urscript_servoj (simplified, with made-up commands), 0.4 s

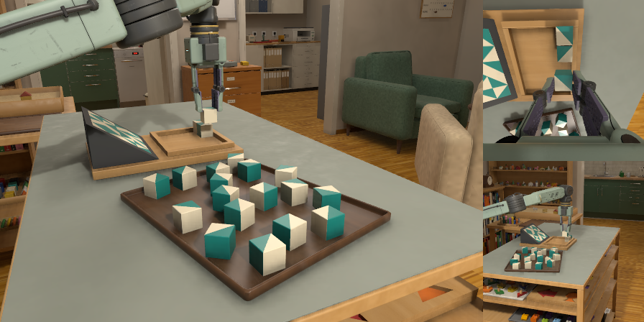R joints 6 108 -90 68 -73 97 -26, 764 302 111, 0 0 -100, 100 -2 0, 31. Torso joints 578. Base. Camera 472 -538 272, 38 86 -33, 91 -41 -2
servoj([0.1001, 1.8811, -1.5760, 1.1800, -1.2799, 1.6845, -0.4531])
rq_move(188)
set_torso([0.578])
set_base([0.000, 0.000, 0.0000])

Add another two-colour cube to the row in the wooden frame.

servoj([0.0843, 1.8687, -1.5838, 1.1698, -1.2900, 1.6746, -0.4681])
rq_move(196)
